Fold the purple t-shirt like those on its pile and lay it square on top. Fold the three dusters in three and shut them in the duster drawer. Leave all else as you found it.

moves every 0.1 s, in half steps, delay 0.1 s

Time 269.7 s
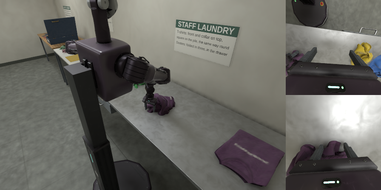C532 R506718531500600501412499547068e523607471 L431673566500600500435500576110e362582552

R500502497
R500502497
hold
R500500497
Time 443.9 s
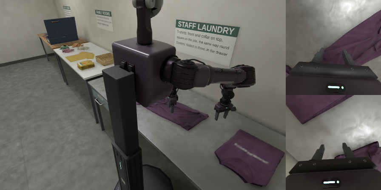C532 R631699477500600501403501476061e609585419 L545691495501600501487499599060e500595549

R477502536500534500500 L528512482501482496500
R477502536503534500500 L528512482501482496500
R480500536503534500500 L530512484500482497500
R480502533501534498500 L530512484500482497500
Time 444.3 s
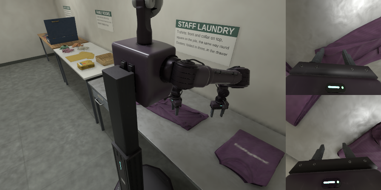C532 R626700485501600502400501503061e607589423 L552694492503600502473499596060e505599544

R478502534501534498500 L530512484501482498500
R478502534501534498500 L530510484501482498500
R478502534503534500500 L530510484501482496500
R478502534503534500500 L528512482501482496500
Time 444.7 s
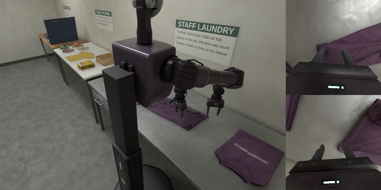C532 R623701493502600503404501529061e603593429 L559697488504600503460499592060e510602539

R477502533500534500500 L528512482500482497500
R477502536500534500500 L530512484500482497500
R478502534503534500500 L530512484500482497500
R478502531501534498500e472508536 L530512484500482497500
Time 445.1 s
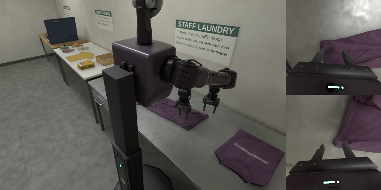C532 R618702501502600503415500553061e599596435 L566700484506600504448500585060e514605533

R480500533501534498500 L530510484503482497500
R480500533503532500500 L527510484503482497500
R484500518501520498500 L515506489
hold
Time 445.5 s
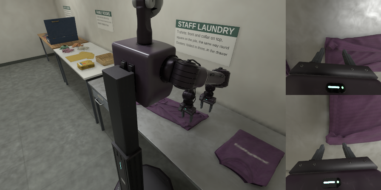C532 R615702509504600504431500572061e594598442 L573702481507600506437500578060e518608526

R498498499500500500500
hold
R497498497
hold
hold
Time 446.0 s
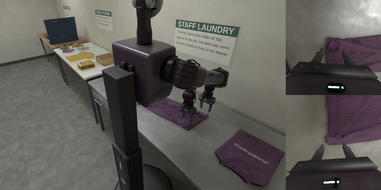C532 R615703509504600503431500573061e593599443 L573703481507600506437500578060e519608526

R497496497
R497494497
L497496500
hold
hold
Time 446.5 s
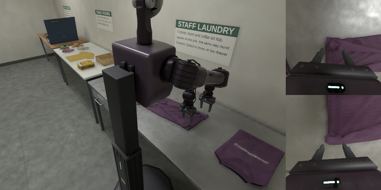C532 R615702509504600503431500573061e593599443 L573702481507600506437500578060e519608526

hold
R504518493500502500497 L502520494497504503497
R509540489499504502500 L508542488496510505500
R509550489499504502500 L509548484496512505500
R508548488499504502500e424534551 L509544487496512505500
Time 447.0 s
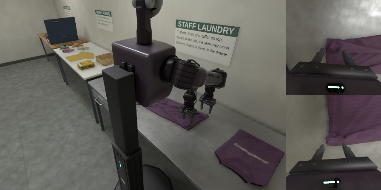C532 R616707508503600503433500574061e590601445 L574707480505600504440500580057e519609523

R504538493e416532552 L504538493497508503500
R501526498503500497497 L497532497
R497520500501500496500e460526510 L497528500
R495522493e483518498 L497526500
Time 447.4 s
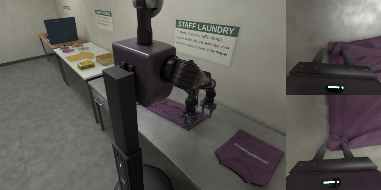C532 R618716508502600503433499575055e576608454 L575716478502600502445500583057e521613517

R495512493e501506496 L498514499
L498504499
hold
hold
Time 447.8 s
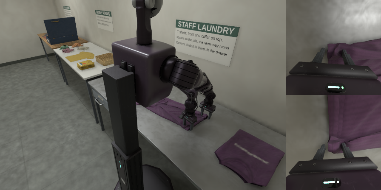C532 R618720507503600502434500575055e574610454 L575720478503600502445500583057e521614515

hold
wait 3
R495498493
hold
R494496495
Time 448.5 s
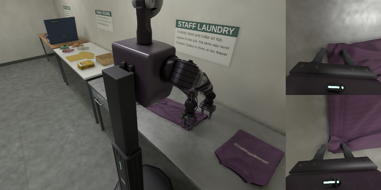C532 R618720507503600503434500575055e574610454 L575720478503600502445500583057e521614515

hold
R494496498500500500497 L496500502498500499497
R492496501500500500496 L493500505498500499496
R489494501 L493500508500500500500
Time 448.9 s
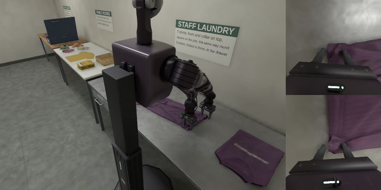C532 R618720508503600503434500575055e574610454 L575720478503600501445500583057e520614516

R487494500 L492500509
R491496498500500500497 L493500508
R494496495 L495500503500500500497
R494496495500500500497
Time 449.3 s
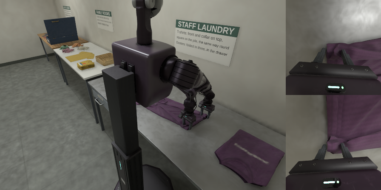C532 R617720509503600502434500575048e573610454 L574720480503600502445500583050e520614517

L498500499500500500497
R495496493500500500497
L498500499498500499497
R497494495500500500497
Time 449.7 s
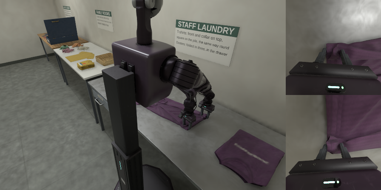C532 R616720509503600502434500575042e573610454 L574720480502600502445500583044e520614517

L498500499500500500497
R497496495501500498497
L498500499500500500497
R495496493500500500497
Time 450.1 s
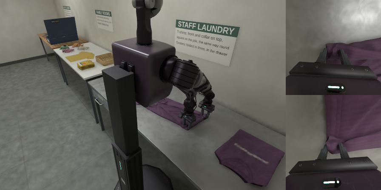C532 R617720509503600503434500575036e573610454 L574720480502600502445500583039e520614517

L498498499500500500497
R495494496500500500497
L498500499500500497497
hold
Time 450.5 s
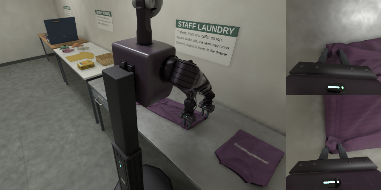C532 R617720509503600503434500575030e573610454 L574720480502600502445500583033e520614517

R495496493 L497500500500500500500
hold
L498500499
R497496495500500500503
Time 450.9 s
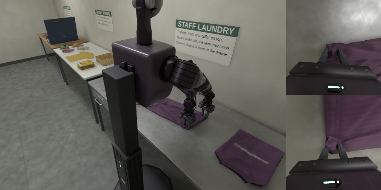C532 R617720509503600503434500575030e573610454 L574720480503600502445500583033e519614518

hold
R494496495500500500497 L497500500500500500497
R494498495505500504500e518490494 L496502502505500504496
R494498498511500509497 L495502503511500509508
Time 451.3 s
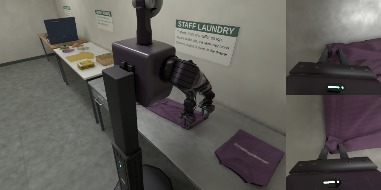C532 R616721509501600504434498575033e575609454 L574720480502600503445499583033e520614516

R496498499515500510500 L495502503514500512500
R494498498515500510500 L495502503514500512497
R494494500509500508497 L492500506510500506500
R492494501503500503497 L491500508506500502500
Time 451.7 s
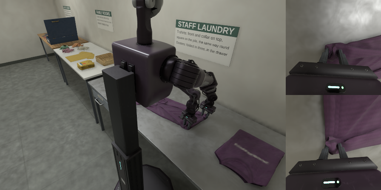C532 R616721509495599513434487574030e582607450 L573720481495599511445488583032e523614510

R487496502 L489500509502500501497
R492494503 L491500508
R493496499500500500497 L493500505500500500497
hold
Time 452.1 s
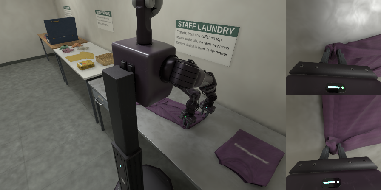C532 R615720511494599513434486574027e581607450 L572720482494599513445486583022e523614509

R497496495500500500497 L497500500500500500497
hold
R495496496500500500497 L496500502498500499497
hold
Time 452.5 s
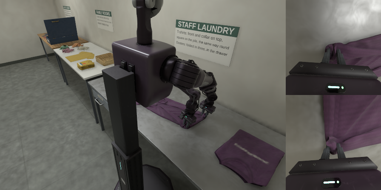C532 R615720511494599513434486574022e581607450 L572720482494599513445486583018e523614510

L496500502500500500500
R493496496500500500497
R494496495500500500497 L498502499500500500497
L497502500500500500496
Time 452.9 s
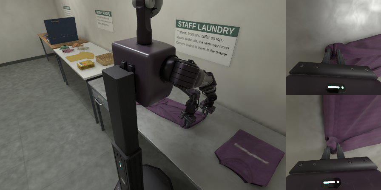C532 R615721511494599513434486574019e581607450 L572720482494599512445486583016e523614510

hold
R495496496500500500497
R495496496500500500497
hold
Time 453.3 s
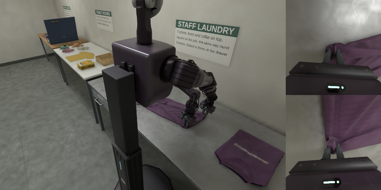C532 R615720511494599513434486574016e581607450 L572720482494599513445486583016e523614510

R495496496501500498497
hold
R497496495498500499497
hold
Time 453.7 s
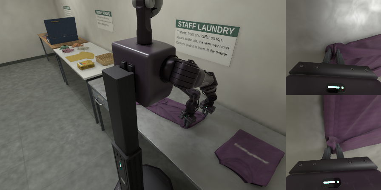C532 R615720511494599514434486574016e582607450 L572720482494599513445486583016e523614510

R495498496500500500500
hold
R495496496500500500497
hold
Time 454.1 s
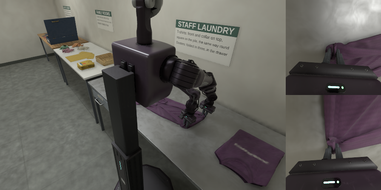C532 R615720511494599513434486574008e581607450 L572720482494599513445486583016e523614510

hold
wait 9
R494478498 L496482502
R493460499e539468486 L495462503
R494450500500500500497e538466483 L495454506500500500497
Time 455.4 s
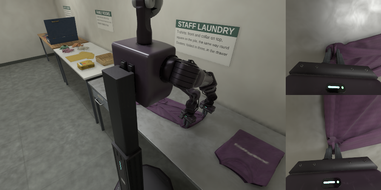C532 R615719511494599513434486574008e583605450 L572718482494599512445486583015e523613511

R490450499500500500500 L493452505
R486442504500498494500 L490450502498500496500
R482438508499496492500 L490448502495498493496
R481436510499496492500 L487448502495498493500e489478541
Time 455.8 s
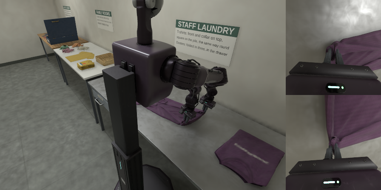C532 R614708512496599513434487574006e593596444 L571708483495599512445487583012e522610518

R481438510499496492500 L487448502497498495497
R480438511501496490508 L487450502497498495500
R481440510499496489500 L489448501495498493500e490472536
R482438511499494489500 L489448501495498493500e496458536
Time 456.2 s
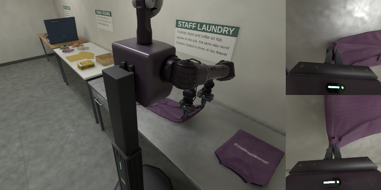C532 R610695515502599513431492571006e598587441 L569697484500600509443493582008e519606527

R482438511499494489500 L489450501495498493500e497456531
R482438511499496492500 L487450502497500495496e496454529
R482442511499496492500 L489452501495500496500e496456526
R489464506 L493470499e497472516
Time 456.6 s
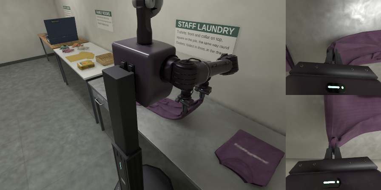C532 R607681517509599513427498569006e600579442 L567686485505600505442498582006e518596534

R494488500 L496490499e499492504
Le500500500
hold
hold
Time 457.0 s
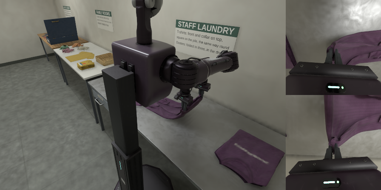C532 R606677518512598513427500568006e599576442 L566682485506600504442500582006e518593536

hold
L497498497
hold
hold
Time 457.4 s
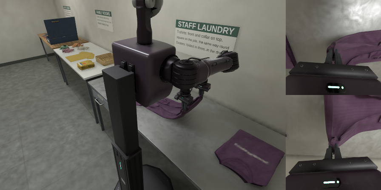C532 R605677518511599513427500568006e599576442 L566682485505600504442500582006e518593536

hold
R498500499 L498502499
R498512499e495514506 L497514497e499514502
R497530497e495530506 L497530497e499530502
R497540497e495542506 L497540500e499540502
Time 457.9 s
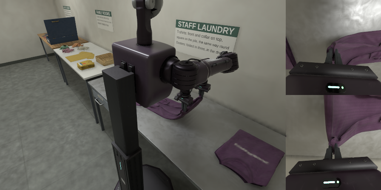C532 R606680518512599513427500568006e599579442 L566686484506600504442500582006e518596536

R497538500e496542505 L500538500e499538502
R498528499e497536503 L498528499e500534503
R498510499 L497512497
hold
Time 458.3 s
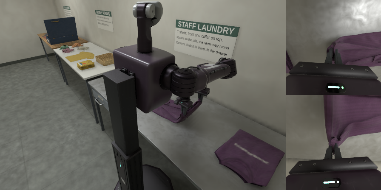C532 R606687518511599513427500568006e599585442 L566692484505600504442500582006e518602536

hold
hold
hold
hold
B501507506
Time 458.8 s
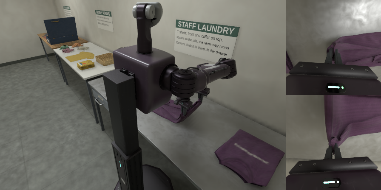C532 R606687518511598513427500568006e599585442 L566692484506600504442500582006e518602536

B502519518
B502532530
B503543540
B503551548
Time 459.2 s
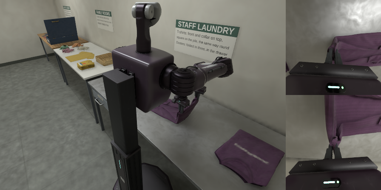C532 R598687529510598514424499564006e594586454 L560692493505600505438499579006e508602544

B503556552
B503556552
R502496491501500498500 B503553549
B503546544
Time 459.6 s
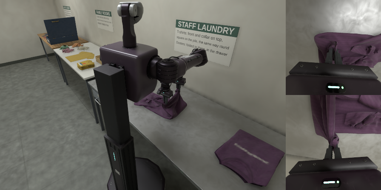C532 R566687565509599514415500552006e575585489 L534692524505600505427500568006e477602564

L502498494501498498500 B502537536
B502525525
B501512512
hold
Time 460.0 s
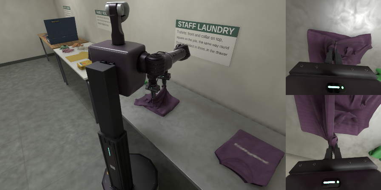C532 R540687586508598515409501542006e558585511 L512692542505600505420501559006e452603575

hold
hold
hold
hold
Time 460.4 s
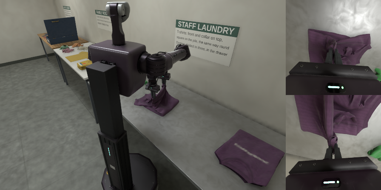C532 R541687586507598516409500542006e558585512 L514692541504600506419500559006e451603576

hold
hold
hold
hold
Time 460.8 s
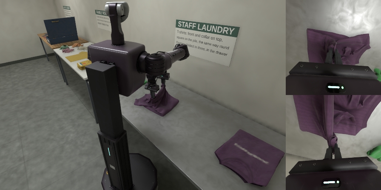C532 R539687587508598516409500542006e557585512 L512692542505600506419501559006e451603576

hold
hold
hold
Re497514503
